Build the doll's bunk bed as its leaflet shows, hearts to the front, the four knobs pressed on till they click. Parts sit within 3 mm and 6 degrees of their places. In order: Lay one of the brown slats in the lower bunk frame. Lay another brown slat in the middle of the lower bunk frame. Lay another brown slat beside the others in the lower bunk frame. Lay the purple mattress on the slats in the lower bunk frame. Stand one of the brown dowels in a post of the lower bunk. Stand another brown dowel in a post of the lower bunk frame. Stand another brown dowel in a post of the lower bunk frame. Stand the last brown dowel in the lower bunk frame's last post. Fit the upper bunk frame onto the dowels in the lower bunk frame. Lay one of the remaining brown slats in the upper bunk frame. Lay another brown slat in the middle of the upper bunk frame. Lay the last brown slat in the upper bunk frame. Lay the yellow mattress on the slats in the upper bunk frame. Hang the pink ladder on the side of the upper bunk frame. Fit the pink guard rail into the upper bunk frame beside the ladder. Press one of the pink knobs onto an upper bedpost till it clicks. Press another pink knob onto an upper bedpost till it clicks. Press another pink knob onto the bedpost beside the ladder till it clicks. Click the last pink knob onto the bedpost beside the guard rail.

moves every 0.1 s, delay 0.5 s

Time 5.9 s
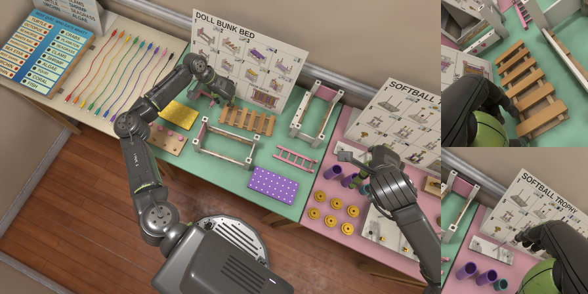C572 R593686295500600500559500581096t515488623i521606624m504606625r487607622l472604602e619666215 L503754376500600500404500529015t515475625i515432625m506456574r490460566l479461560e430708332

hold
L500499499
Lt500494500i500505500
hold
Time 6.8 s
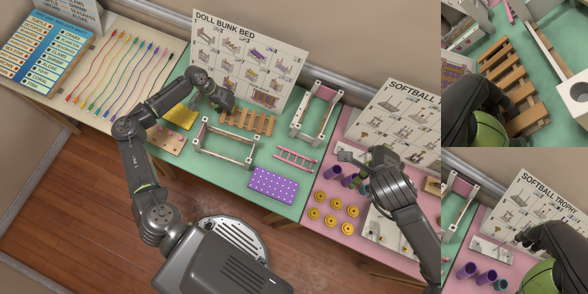C572 R593686295500600500559500581096t515488623i521606624m504606625r487607622l472604602e619666215 L503763372500600500404500529010t515471625i515436626m506456574r490460566l479461560e427711330

Lt501488497i502511497
Lm500500497r500500497
Li502511497m500500497r500500497l501500497
Lm500500497
Lm500500497r500500497
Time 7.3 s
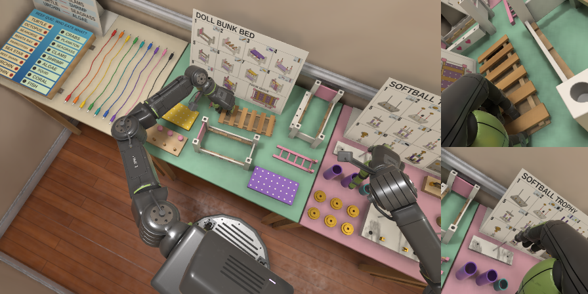C572 R593686295500600500559500581096t515488623i521606624m504606625r487607622l472604602e619666215 L503763372500600500404500529007t515469624i515437625m506456574r490460566l479461559e427711330

Lm500500497r500500497l500500498
L500494499
L500487499m500500497r499499497l500499498
L500476497501500501500
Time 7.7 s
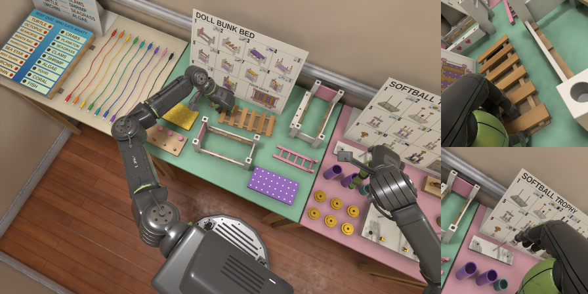C572 R593686295500600500559500581096t515488623i521606624m504606625r487607622l472604602e619666215 L503763372500600500404500529006t515468624i516438625m506456570r490460562l480461556e427711330

L499464493503501503500m500500497l500499499
L496458486504501505500
L494458477505501506500
L491462468506501507500m500499499r500499499l500499499e482481493
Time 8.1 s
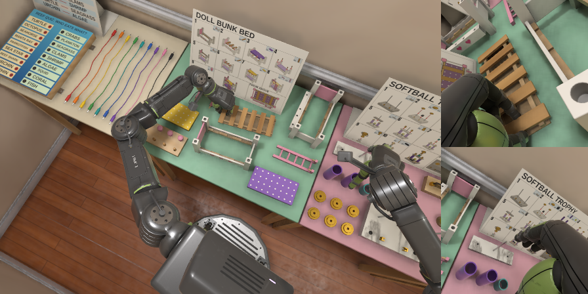C572 R593686296500600500559500581096t515488623i521606624m504606625r487607622l472604602e619666215 L503761372500600500404500529006t515468624i516438626m506456567r491460559l479461553e427711330

L488469461506501508500e480481491
L487479458506501508500
L487488457506501507500r500498499l500499500
L488496461505501506500
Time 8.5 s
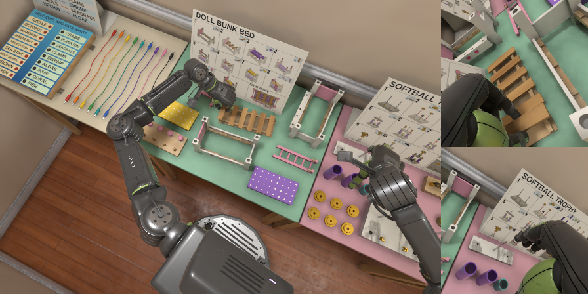C572 R593686295500600500559500581096t515488623i521606624m504606625r487607622l472604602e619666215 L501746368495600505405494530006t515468624i516438626m507456563r490459557l479460552e423704329

L490507468503501505500
L493518476503501505500
L496527484503501505500
L498528490502500503500
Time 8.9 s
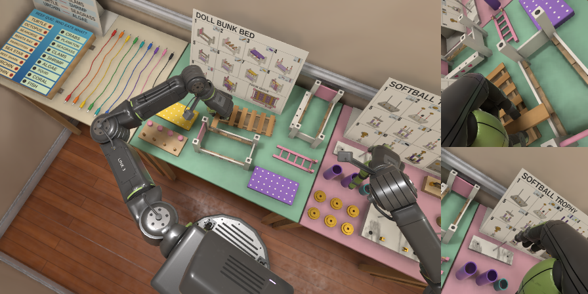C572 R593686295500600500559500581096t515488623i521606624m504606625r487607622l472604602e619666215 L495735352484597515407480530007t515468624i516438626m507455563r490458556l478459551e414698325

L499523495501500502500
L500514497
L500505498
hold
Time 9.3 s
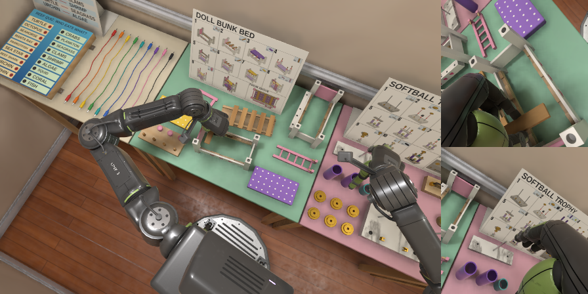C572 R593686295500600500559500581096t515488623i521606624m504606625r487607622l472604602e619666215 L491740340476595522409470529007t515468624i516438626m507455563r490457556l478458551e410698322

hold
L500499500
L500500501501500500500
L501501502502499499500
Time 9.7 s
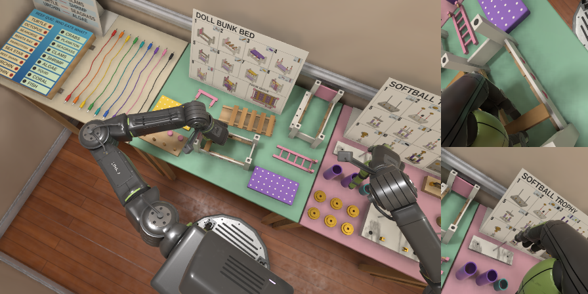C572 R593686296500600500559500581096t515488623i521606624m504606625r487607622l472604602e619666215 L491749338474594523410468529007t515468624i516438626m507455563r490457556l478458551e410699321

L501502503t502488496
L501503503502499500500
L501503503502498500500
L501503501
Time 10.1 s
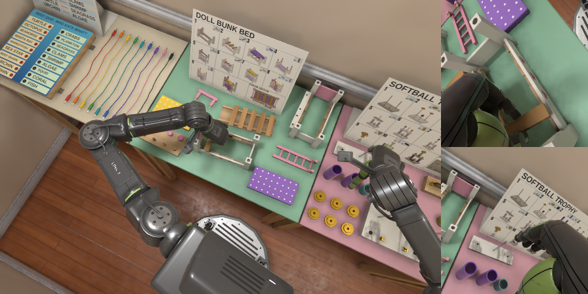C572 R593686295500600500559500581096t515488623i521606624m504606625r487607622l472604602e619666215 L490749338474594524410468529007t515468624i516438626m507455563r490457556l478458551e410699321

L501503500
L500504499
L500504498
L500504497
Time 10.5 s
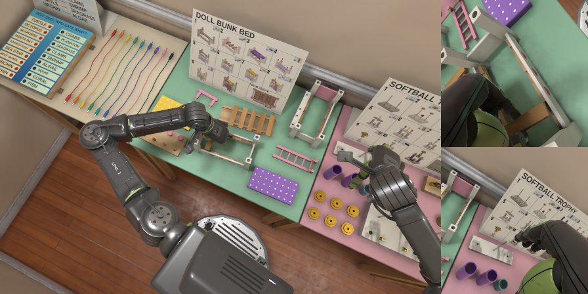C572 R593686295500600500559500581096t515488623i521606624m504606625r487607622l472604602e619666215 L491751340474593525409468526006t515468624i516438626m507455563r490457556l478458551e410700321

L499503496
L499503498498500500500
L500504500496500501500
L501505500495500502500t501490497i501512496
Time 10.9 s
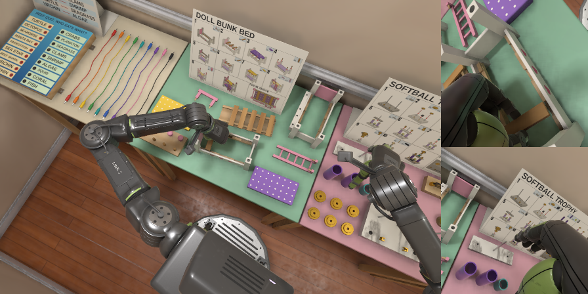C572 R593686295500600500559500581096t515488623i521606624m504606625r487607622l472604602e619666215 L491753340474593525409468525006t515468624i516438626m507455563r490457556l478458551e410700321

L501504500494500503500
L501504500494500502500
L501503500495500502500
L502501499
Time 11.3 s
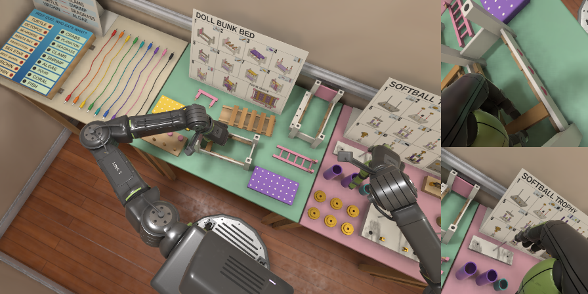C572 R593686295500600500559500581096t515488623i521606624m504606625r487607622l472604602e619666215 L491755340473594523409468527006t515468624i516438626m507455563r490457556l478458551e410701321

L503499498499500500500
L501498498499500497500
L500498499498500495500
L499499500499500496500
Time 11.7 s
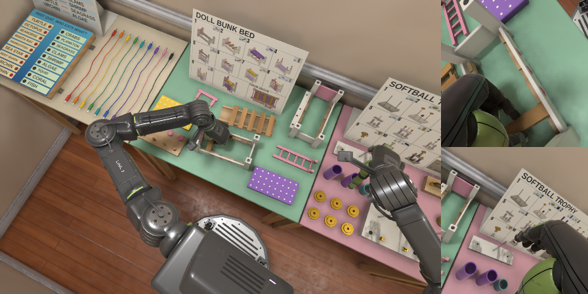C572 R593686296500600500559500581096t515488623i521606624m504606625r487607622l472604602e619666215 L491758340470594514410467529007t515468624i515438625m507455563r490457556l478458551e413703324

hold
hold
Li502510497
Lt501495499i501505499
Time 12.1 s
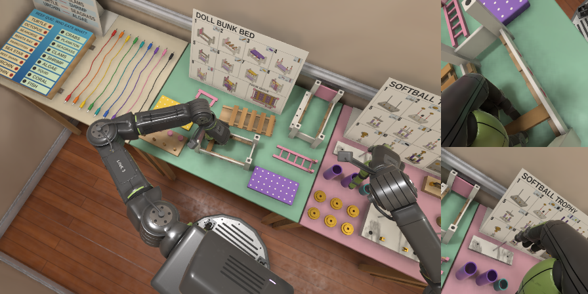C572 R593686295500600500559500581096t515488623i521606624m504606625r487607622l472604602e619666215 L492758340473596512409471530007t515469624i515439625m507455563r490457556l478458551e412703323

Lt500501500i500499500
Lt500503500i499498500
Lt500504500i499496500
hold
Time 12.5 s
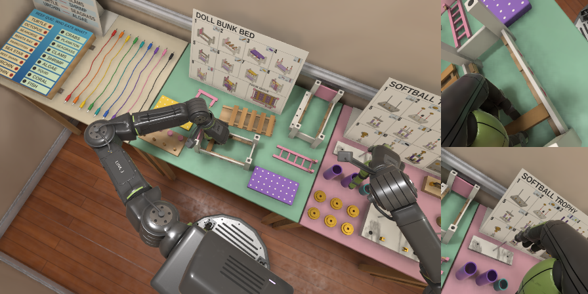C572 R593686295500600500559500581096t515488623i521606624m504606625r487607622l472604602e619666215 L492758340475596512409472530007t515469624i515439625m507455563r490457556l478458551e412702323

Li500497500m500500502r500501502l500501501
Lt500501500m500501505r500502504l501502503
Lt500501500m500503506r500503505l501502506
Lm500501506r500501506l500501504
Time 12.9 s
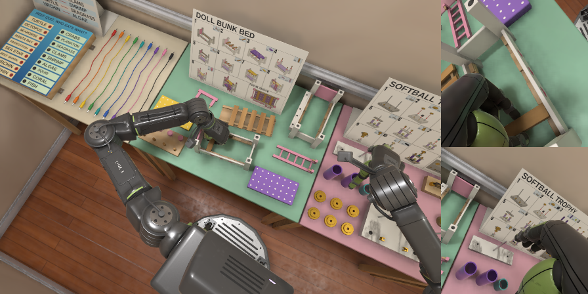C572 R593686295500600500559500581096t515488623i521606624m504606625r487607622l472604602e619666215 L492758340475596512409472530011t515471624i515436625m507455563r490457556l478458551e412702323

Lm500500504
Lm500499504r500500504l500500502
Lm500499503r500500502
Lm500500502r500500502
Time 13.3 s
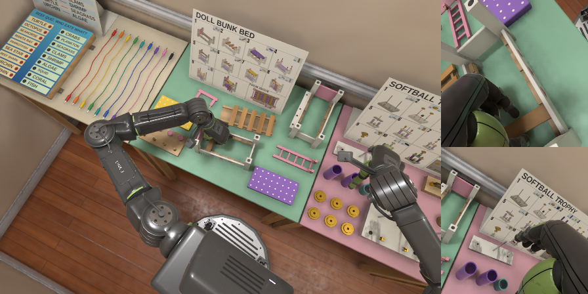C572 R593686295500600500559500581096t515488623i521606624m504606625r487607622l472604602e619666215 L492758340475596512409472530014t515473624i515433626m507457567r490459560l479460554e412702323

L502494498m499500502r500500501l501500501
L504488498
L508482500500500499500l500500501
L512479504499500498500l500501501
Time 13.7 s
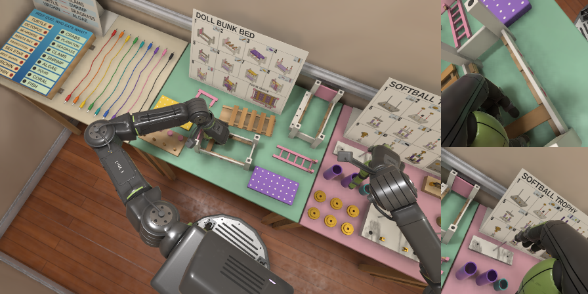C572 R593686295500600500559500581096t515488623i521606624m504606625r487607622l472604602e619666215 L492758340475596512409472530014t515474624i515433626m507457572r490460565l478460558e412702323

L519481513498499496500
L525485521497499495500t500501500i500499500
L529490527497499493500e524503514
L531494532497499492500
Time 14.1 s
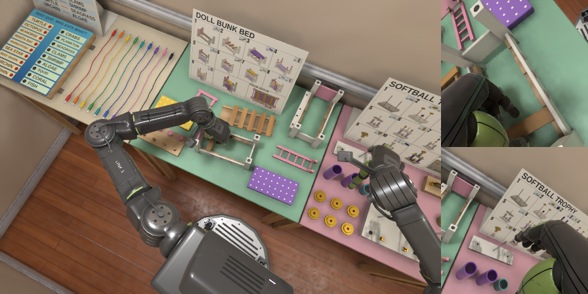C572 R593686295500600500559500581096t515488623i521606624m504606625r487607622l472604602e619666215 L494753340475596512409473530014t515474624i515433626m506457574r490460566l479460559e413702324

L527497536497499492500
L521501538497499491500
L511506539498499492500
L502509537498499493500
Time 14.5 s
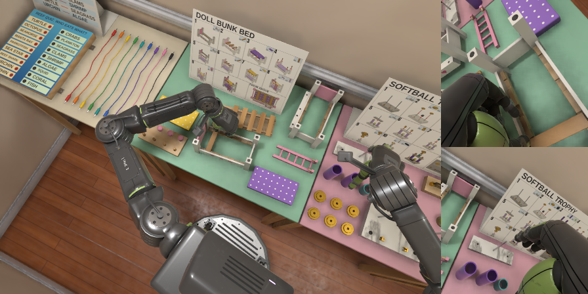C572 R593686296500600500559500581096t515488623i521606624m504606625r487607622l472604602e619666215 L504747349483598507407481530015t515474624i515432626m506457574r490460566l479461559e422704329

L496509530499500495500
L494507521500500497500
L496504511
hold
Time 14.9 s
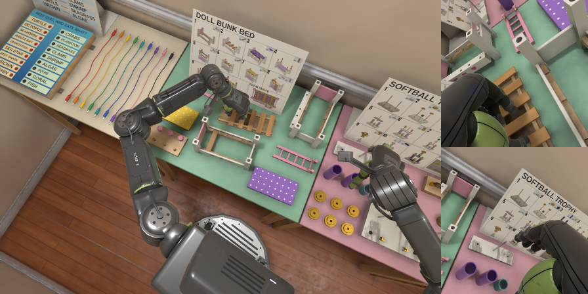C572 R593686295500600500559500581096t515488623i521606624m504606625r487607622l472604602e619666215 L514748365495600502405494530015t515475624i515432626m506457574r490460566l479461559e433707333

L500499499500500500500
hold
hold
L500501496
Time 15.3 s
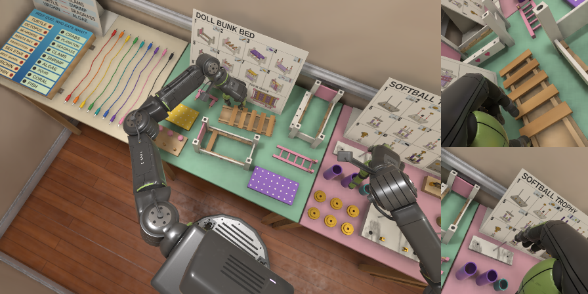C572 R593686296500600500559500581096t515488623i521606624m504606625r487607622l472604602e619666215 L513752376500600500404500529015t515475624i515432626m506457574r490460566l479461559e437709334

L499506491
L498513487500499500500
L498519484500499499500
L499519486
L499515493
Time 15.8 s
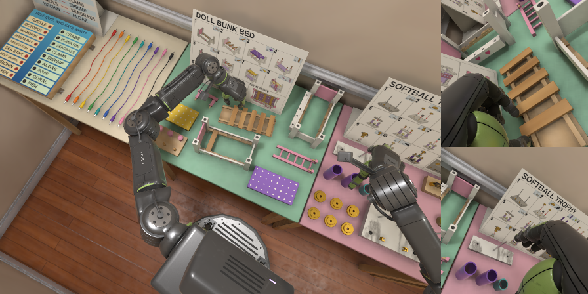C572 R593686295500600500559500581096t515488623i521606624m504606625r487607622l472604602e619666215 L513752376500600500404500529015t515475624i515432626m506457574r490460566l479461559e437709334

L500510497
hold
hold
Lt500499500i499502500
